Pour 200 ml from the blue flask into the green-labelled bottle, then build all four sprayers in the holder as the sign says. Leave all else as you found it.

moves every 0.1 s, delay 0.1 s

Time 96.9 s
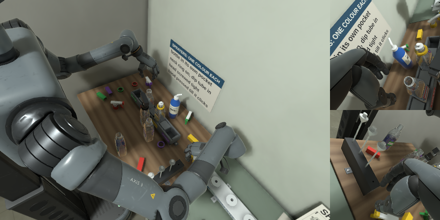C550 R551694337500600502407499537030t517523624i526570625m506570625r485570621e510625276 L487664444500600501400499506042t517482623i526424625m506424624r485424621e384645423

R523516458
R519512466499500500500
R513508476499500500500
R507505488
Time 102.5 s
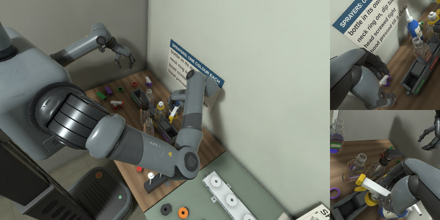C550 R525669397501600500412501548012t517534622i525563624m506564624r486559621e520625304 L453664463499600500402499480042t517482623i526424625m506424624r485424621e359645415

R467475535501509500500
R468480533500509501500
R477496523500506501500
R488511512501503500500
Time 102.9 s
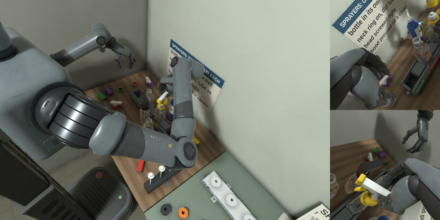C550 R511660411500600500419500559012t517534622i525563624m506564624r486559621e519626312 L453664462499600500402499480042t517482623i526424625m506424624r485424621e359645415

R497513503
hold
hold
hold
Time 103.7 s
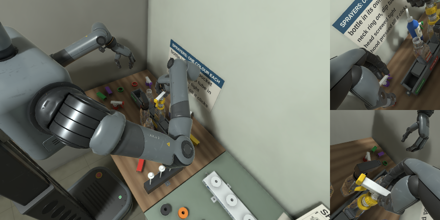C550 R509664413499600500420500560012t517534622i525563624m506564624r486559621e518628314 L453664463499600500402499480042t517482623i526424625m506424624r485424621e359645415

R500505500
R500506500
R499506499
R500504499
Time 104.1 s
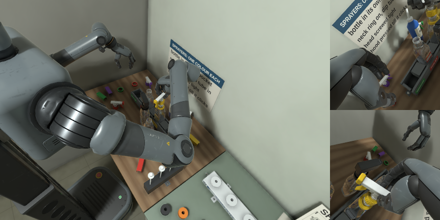C550 R509667413499600499420499560012t518534623i525563624m506564624r486559621e518628315 L453664463499600500402499480042t517482623i526424625m506424624r485424621e359645415

R500503500
R500503500
R500502500
R501502500
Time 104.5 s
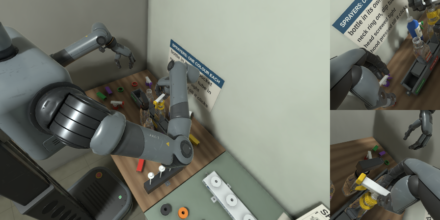C550 R509668413499600499420500560012t518534623i525563624m506564624r486559621e517629315 L453664463499600500402499480042t517482623i526424625m506424624r485424621e359645415

R500502500
R500502499
R500502500
R500504500
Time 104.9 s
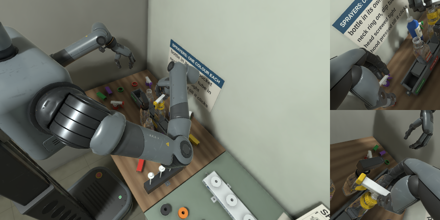C550 R509669413499600499420500560012t518534623i525563624m506564624r486559621e517629315 L453664463499600500402499480042t517482623i526424625m506424624r485424621e359645415

R500505500
hold
R500500500
hold
hold
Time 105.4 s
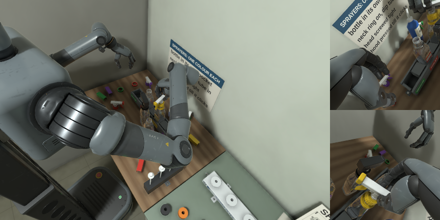C550 R509670413499600499420500560012t518534623i525563624m506564624r486559621e517629315 L453664463499600500402500480042t517482623i526424625m506424624r485424621e359645415

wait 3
R500500499500501500500
R500500499500507500500
R501501499500514500500t502516494
R501501499500518500500
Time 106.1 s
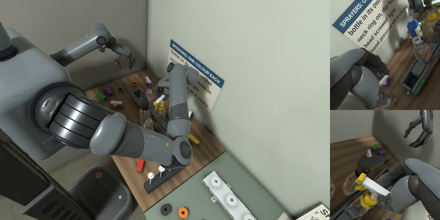C550 R509670413499600499423500564012t518534623i525563624m506564624r486559621e517630314 L453664463499600500402499480042t517482623i526424625m506424624r485424621e359645415

R500501498500519500500
R500501498500519500500
R501501499500519500500
R501501499500518500500
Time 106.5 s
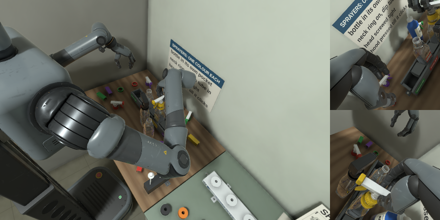C550 R510670413498600499443499582012t517534622i525562624m506564624r486559621e515632307 L453664463499600500402499480042t517482623i526424625m506424624r485424621e359645415

R500501499500518500500
R500501498500519500500
R500501498500518500500
R500501499500511500500
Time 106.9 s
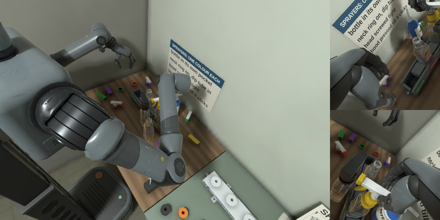C550 R510670412498600500468499595012t517534622i525562624m506564624r486559621e512635302 L453664463499600500402499480042t517482623i526424625m506424624r485424621e359645415

R500501500500504500500
hold
hold
Rt502513496i499491497m500495498
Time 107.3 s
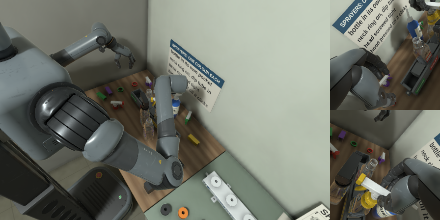C550 R510670412498600501478499598012t517534622i525562624m506564624r486559621e510637301 L453664463499600500402499480042t517482623i526424625m506424624r485424621e359645415

Rt501505499i500496499m500498499
Rt500499500i500501500m500501500
Rt500499500r500502500
Rt500498500i500502500m500502500r500503500
Rt500498500i500502500m500502500r500503500
Rt500497500i500503500m500503500r500503500
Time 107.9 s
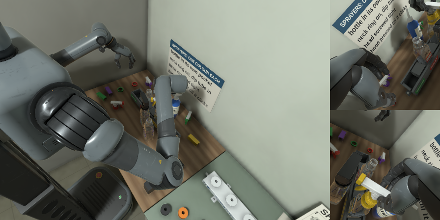C550 R510670412498600500478499598017t517532623i525565624m506566624r486561621e510637301 L453664463499600500402499480042t517482623i526424625m506424624r485424621e359645415

Rt500498500m500501500
Rt500497500i500501500r500503500
Rt500497500r499506500
Rt500497501i500501501m500501501
Rt500497501r500503500
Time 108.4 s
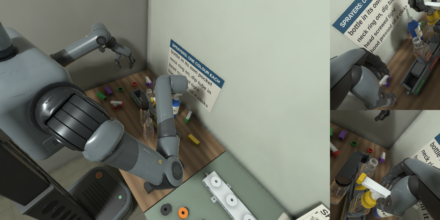C550 R510671412498600500478499598023t517528623i525567624m506567624r486566621e510637301 L453664463499600500402499480042t517482623i526424625m506424624r485424621e359645415

Ri500501500
hold
hold
R498498498503500500500t500498500i500502500m500501500r500501500
R496497496508500501500t500493500i501507500m500507500r499507500
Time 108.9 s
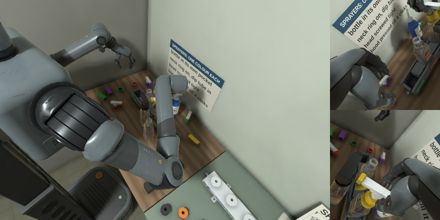C550 R510670412498600501478498597027t517525624i525568625m506569625r485569621e510637301 L453664463499600500402499480042t517482623i526424625m506424624r485424621e359645415

R495496494511500502500t500493500i501507500m500507500
R495496493512499503500
R494496492512499503500
R494496493512499502500
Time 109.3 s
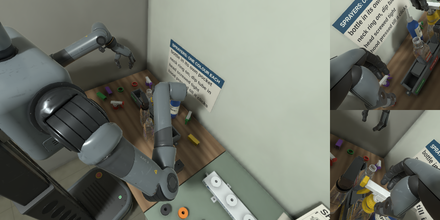C550 R508669410494598517477482596040t517519624i526575625m506575625r485576621e507639293 L453664462499600500402499480042t517482623i526424625m506424624r485424621e359645415

R495497493513500502500t500499500
R494497494513500503500
R490497495511498502500
R486498499508497502500
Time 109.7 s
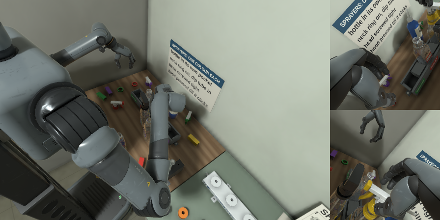C550 R505667408491593535477464590041t516518624i526576625m506576625r485576621e501640283 L453664463499600500402499480042t517482623i526424625m506424624r485424621e359645415

R481499510505494501500
R478500521502492501500
R484501530500491500500
R493501534500491500500e512502539
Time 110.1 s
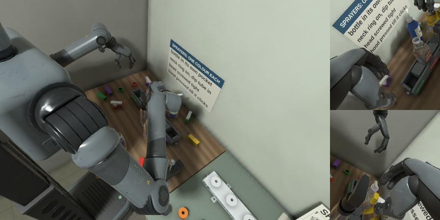C550 R496667414486591540470458586042t516517624i526576625m506576625r485576621e500641285 L453664462499600500402499480042t517482623i526424625m506424624r485424621e359645415

R507501533500490500500e515497540
R519501528500490500500
R529500518500490500500
R534500507500491500500t500501500
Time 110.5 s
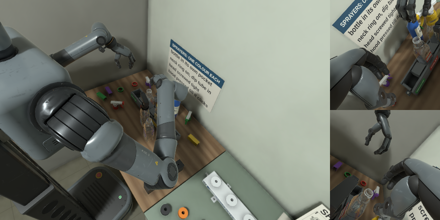C550 R501667427481591537457459580042t517517624i526576625m506576625r485576621e507640302 L453664463499600500402499480042t517482623i526424625m506424624r485424621e359645415

R533500492500491500500
R528501480500491500500
R520500472500491500500
R510500467500491500500t500498500
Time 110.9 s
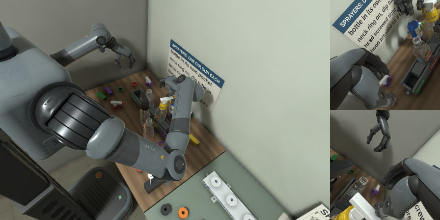C550 R513667422476591534447458574040t517519624i526576625m506576625r485576621e512635306 L453664463499600500402499480042t517482623i526424625m506424624r485424621e359645415

R498501466500491500500t500498500
R486501468500491501500
R477500475499491501500
R471500484499491500500
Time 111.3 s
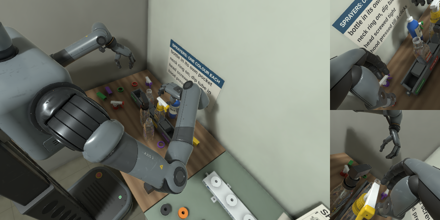C550 R511667408471591531437458566042t517518624i526576625m506576625r485576621e512634298 L453664463499600500402499480042t517482623i526424625m506424624r485424621e359645415

R466500496500491500500
R466500507500491500500
R470500518500490500500
R478500526500490500500t500501500
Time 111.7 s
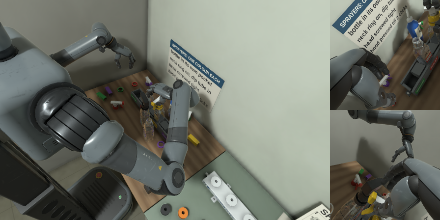C550 R497668408468591526429459557043t517516624i526576625m506576625r485576621e511635297 L453664462499600500402499480042t517482623i526424625m506424624r485424621e359645415

R490501532500490501500
R503501535500491500500
R516501531500491500500t500502500
R525500523500490500500
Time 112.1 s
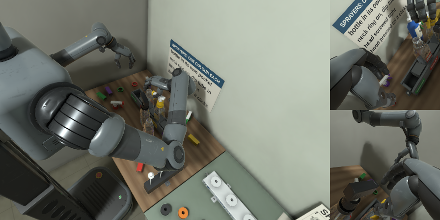C550 R494668421464591521421458546042t517517624i526576625m506576625r485576621e512635314 L453664463499600500402499480042t517482623i526424625m506424624r485424621e359645415

R530497511500491500500
R528494501500493499500t499499500
R518489496498496496500t499498500
R506485495497498492500
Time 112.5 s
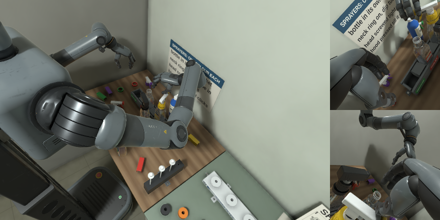C550 R506666425462591516416459536040t517519624i526576625m506576625r485576621e514628329 L453664463499600500402499480042t517482623i526424625m506424624r485424621e359645415

R499487492496500489500
R498492489495500488500
R500498487495500488500
R501502486495500488500
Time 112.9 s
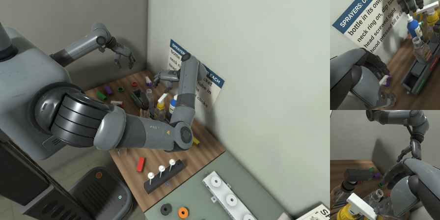C550 R507662421477597510411476537041t517518624i526576625m506576625r485576621e517625326 L453664463499600500402500480042t517482623i526424625m506424624r485424621e359645415

R501503485495500489500e508493487
R500502486495500489500t500503500i500498500m500496500r500497500
R501502487496500490500t500505500i500495500m500494500r500495500
R500502489497500491500t500505500r500495500
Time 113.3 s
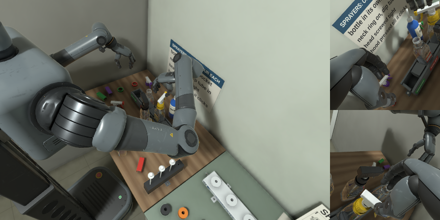C550 R508663414494600503408494539038t517519624i526575625m506574625r485574621e520623320 L453664463499600500402499480042t517482623i526424625m506424624r485424621e359645415

R500501494498500495500t500502500i500499500m500499500
Rt501509498i500496499m500497499
R501500500t500502500i500499500m500499500
Rt501508498i500495499m500497499
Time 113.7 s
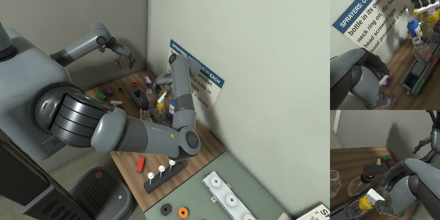C550 R508664412500600500408500539027t517526623i526570624m506569624r485570621e521622318 L453664463499600500402499480042t517482623i526424625m506424624r485424621e359645415

R500501500t499497501i500500501m500501500
R500504500500501500500
R500508500500503500500
R500512499500504500500t500498500
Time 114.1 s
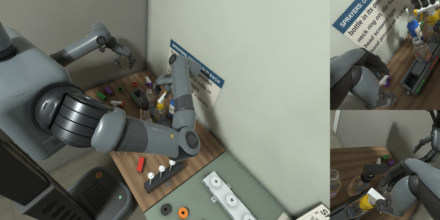C550 R508665412500600500408500540028t517525624i526569625m506569624r485570621e521622318 L453664463499600500402499480042t517482623i526424625m506424624r485424621e359645415

R500515499500504500500t500502500i500497500m500498500r500497500
R500513500t501506499i500496499m500499500
R500510500500501500500t500502500i500498500m500498500
Rt500506499i500496499
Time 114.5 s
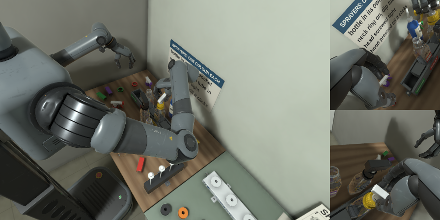C550 R508670412500600500410500544024t517527623i525567625m506568624r486568621e520624317 L453664463499600500402499480042t517482623i526424625m506424624r485424621e359645415

Rt500499500i500501500
R500500500t500500501i500498500m500498500r500497500
Rt500502500i500497500m500495500r500495500
Rt500504500r500494500
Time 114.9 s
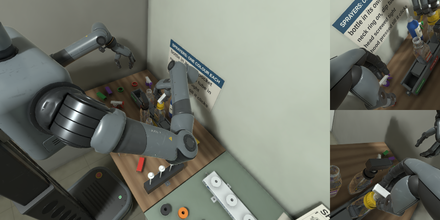C550 R508671412500600500410500544021t517528624i525565625m506567624r486566621e520625317 L453664463499600500402499480042t517482623i526424625m506424624r485424621e359645415

Rt500505500i500496500m500495500r500494500
Rt500501500i500501500m500495500r501494500
Rt500499500m500495500r501494500
Rt501508498i500496499m500499499r500498499
